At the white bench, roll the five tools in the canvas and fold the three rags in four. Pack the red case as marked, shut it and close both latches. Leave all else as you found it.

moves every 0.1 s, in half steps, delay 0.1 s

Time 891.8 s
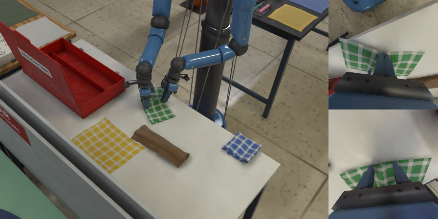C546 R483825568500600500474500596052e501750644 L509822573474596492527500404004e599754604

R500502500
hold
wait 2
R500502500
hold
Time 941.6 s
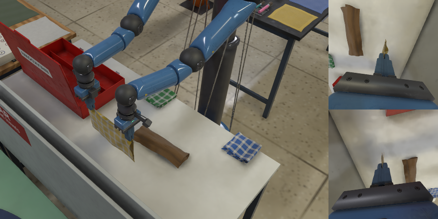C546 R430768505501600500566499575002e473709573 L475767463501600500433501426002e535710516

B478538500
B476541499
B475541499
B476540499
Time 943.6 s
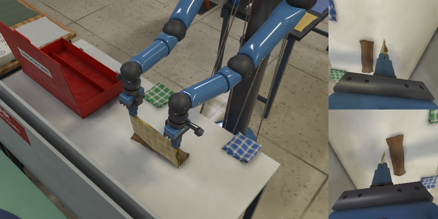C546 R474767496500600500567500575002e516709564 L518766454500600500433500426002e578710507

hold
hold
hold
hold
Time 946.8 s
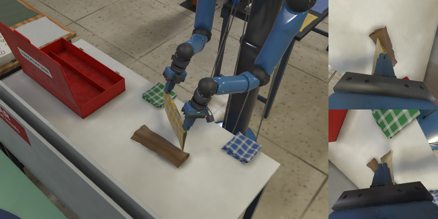C546 R511786550469595490589533531002e555755627 L531785493469595489411467469002e613750543

R513522513501506498500 L503522510500506500500
R507510508 L501512506
hold
R500500500
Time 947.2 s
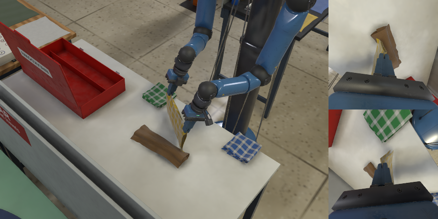C546 R514790553470595491591531527002e557755631 L531791495469595491409468473002e614751544

hold
hold
hold
L502496501
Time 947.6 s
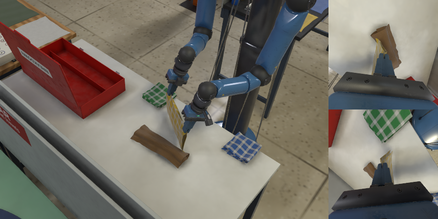C546 R514791553470595491591531527002e557755631 L531791494469595491409468473002e614751544

R502498501
hold
hold
hold
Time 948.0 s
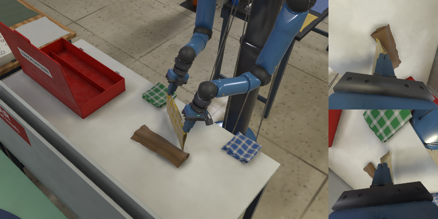C546 R514790553470595491591531527002e557755631 L531790495469595491409468473002e614751544

hold
hold
R506510502499502502500 L506510502
R510520503498502503500 L512520502499502502500
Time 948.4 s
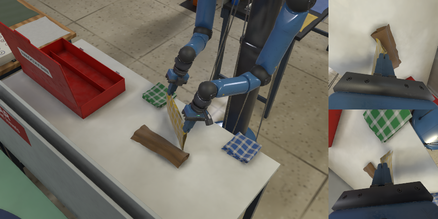C546 R514790553470595491591531527002e557755631 L531790495469595491409468473002e614751544

R517526504498500506500 L519526502498502503500
R526526506498500506500 L526528506499500504500
R532524508498500506500 L531524509498500506500
R535522510498500506500 L535522510
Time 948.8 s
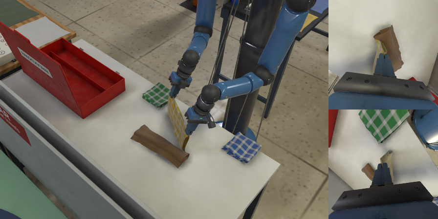C546 R518796554467594490590535526002e558755635 L535796495467594491410466474002e619752547

R534526512 L534526509499500504500
R528528510498500503500 L531530509499500504500
R528532510498500503500 L528530510499500504500
R529532508499500504500 L527530508498500503500
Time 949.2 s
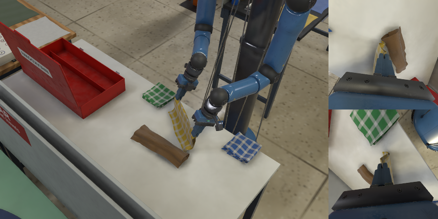C546 R525802556463592489589538526002e558755641 L543802498464593490411463474002e627754552

R528532507 L528532507498500503500
R527532508499500502500 L529534508499500504500
R528532510498500503500 L529534508
R529532508 L527532508499500502500
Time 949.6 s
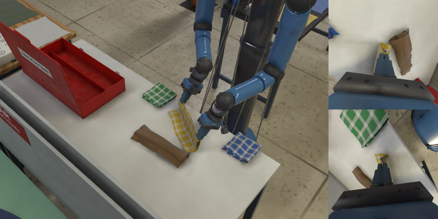C546 R532809557461591488588541525002e557754644 L549809499461592489412460474002e633755557

R528532510 L527532508499500502500
R527532508500500503500 L527532508499500502500
R527532508 L529532508499500502500
R528532507 L529532508500500503500
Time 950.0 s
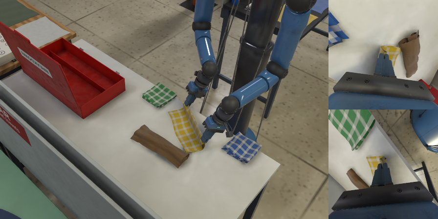C546 R538816559459590488587543525002e556754646 L555816501460591488413458474002e638755560

R528530510 L527528508500500503500
R527524508 L527524508
R522518507 L522520507
R519512505 L518514507
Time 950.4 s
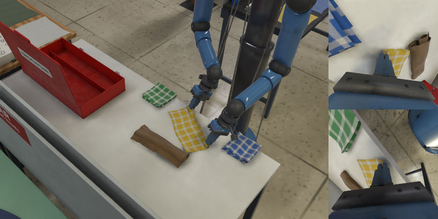C546 R544823561458590488586543525002e554754645 L561823503459590488413457475002e642755564

R510506503 L510506503
hold
hold
R500500500499500502500
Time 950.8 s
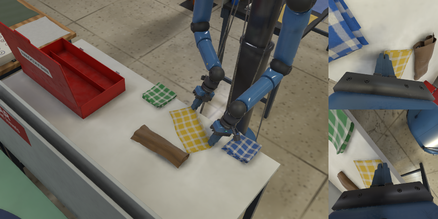C546 R546825562459590488587543525002e554754645 L564825504459590488413457475002e643755566

hold
hold
R500500500500500500515 L500500500500500500515
hold
hold
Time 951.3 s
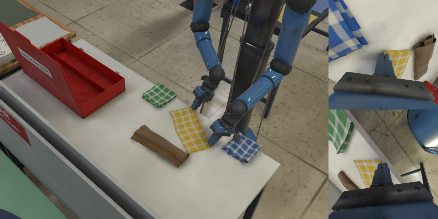C546 R546825562458590487586544525002e554754645 L564825504459590488413457474002e643755566

hold
hold
hold
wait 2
R506492502502500497500 L509492502500500497500
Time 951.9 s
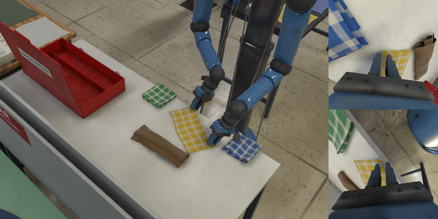C546 R546825562458590487586544525017e554754645 L564825504459590488413457475017e643755566

R515484504503500493505 L516484505501500493505
R522476505504500488500 L521478506503500490500
R525472507504500485500 L523474506504500488500
R516468505504500485500 L516468505503500487500
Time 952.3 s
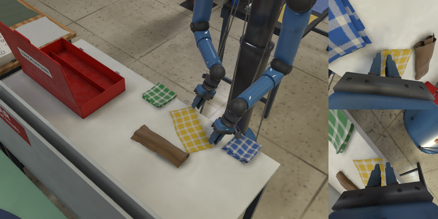C546 R549822563463592489588539526021e554754646 L566822505463592489411462474018e644754567

R506464502504500488500 L507464503504500485500
R501462498504500488500 L502464501506500487500
R501464498504500485500 L500464500504500488500
R500470500504500488500 L500470500503500490500
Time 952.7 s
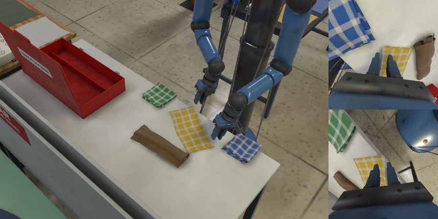C546 R552814563473596492592528527022e554754647 L569814505473596492408472473022e643755565

R500480500503500493500 L500480500502500491500
R500490500 L500490500
R502496501 L500496500501500498500
hold
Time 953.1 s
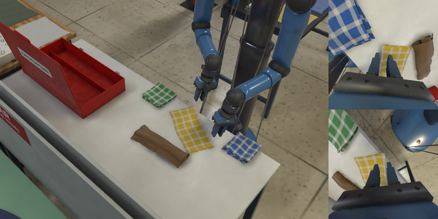C546 R552809563479598494594522528022e555754646 L569809505479597493406478473022e641755563

hold
hold
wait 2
L502502501
hold
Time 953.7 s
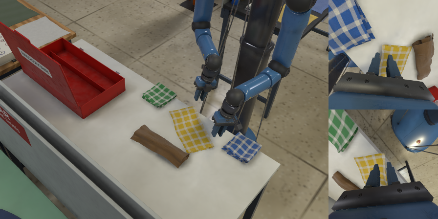C546 R552809563479598494594522528022e555754646 L569809505479598494406478473022e640755563

hold
hold
R491498493500492497500 L502496504500492500500
R481496485500484497503 L504494511501484498503
R473494479501476498500 L505492517502476497500
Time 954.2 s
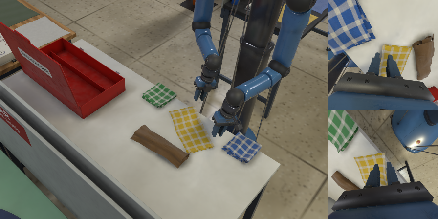C546 R551809563480598494593521530022e556754646 L569809506479598493407478470022e641755563

R469492475502470497505 L506492518501470496505
R467492471502470497500 L508492519501468496500
R467492471502470497500 L507490521502470497500
R466492473501468496500 L507490521504470495500
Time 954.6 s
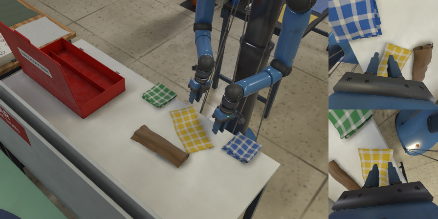C546 R544808557484598491585518549027e557754642 L571808510484598490415481451027e643755564

R466490473501468496503 L507492521504468495503
R470494473502470497500 L504494521502468497500
R474496472504470498500 L499496520502470497500
R480498471504468498500 L495498522505470497500
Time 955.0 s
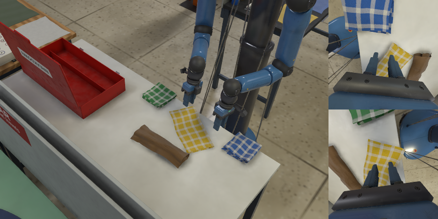C546 R537806551490599490572515568030e558755635 L572806514489599489429484431030e645754565

R482500471504468498505 L491500521507470498505
R484502469504470498500 L489502520504470498500
R484502469504470498500 L488502521504468498500
R484502469504470498500 L490502522505468497500
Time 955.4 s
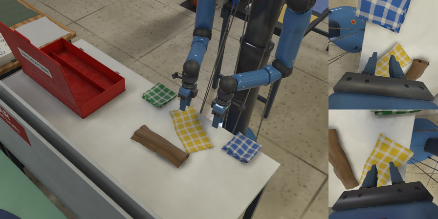C546 R533806544494599491553511584035e556755627 L570806519493599490447488416035e644755563

R482500471504470498504 L490502522505470497504
R484500472504468498500 L488502521506470499500
R485502470504468498500 L488502521506470499500
R487504472504470498500 L488504521504470498500
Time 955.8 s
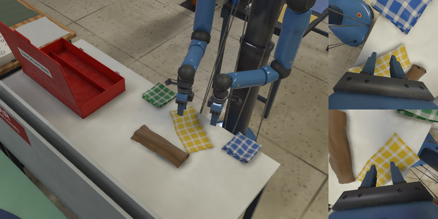C546 R529807538497600493531507595039e553754618 L568806524497600493469492405039e642755561

R490506474504470498503 L485506519504468498503
R493508477503470500500 L483508518506468499500
R496510476503470500500 L482510516504470501500
R497510478503468500500 L482510516504470501500
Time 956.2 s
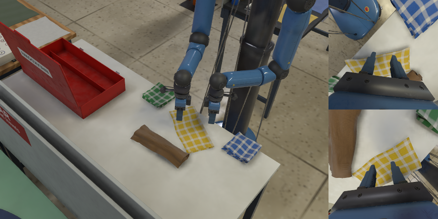C546 R527808532500600496508504600042e550752610 L564808528500600496492496400042e639755560

R496510479503468500503 L482510516504470501503
R496510479502472501500 L482510516503470500500
R498508480502474501500 L483510515503472500500
R498506486503478500500 L488508511502478501500
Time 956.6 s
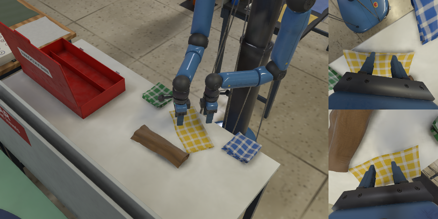C546 R526811527500600498484502599045e549750604 L560810532500600499516499401045e635755559

R499506489503484500500 L491506508502484501500
R499504494502492501500
hold
R500498500
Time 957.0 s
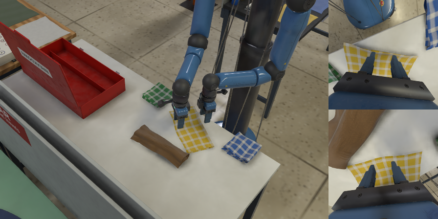C546 R525812524500600501472499596045e548749600 L558812533500600500528500404045e634755558

hold
L499500502
R498500499 L494510501500498500500
R495502496498498499500 L491520498
R492504494 L485528496500498500500
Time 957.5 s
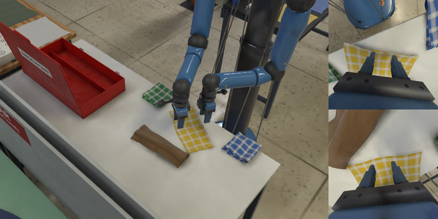C546 R525812524500600501472500596045e548749600 L558813534500600500529500404045e634755558

R491504495500498500500 L483536496
R491504495 L487540497500498500500
R490506497499498502500 L493538499
R491508498 L497532500
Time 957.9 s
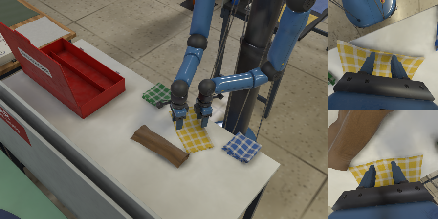C546 R523813523500600500471500596045e547748599 L555820533501600500530500405045e630755557

R496506499 L500522500
L502510501
R500500500
L500500500
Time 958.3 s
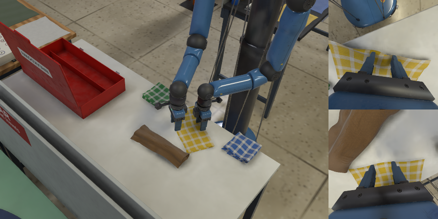C546 R522814522500600499470501595045e546748599 L554826533500600500530500405045e629755557

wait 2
L500500500
L500502500
L500504500
L500502500500500500494
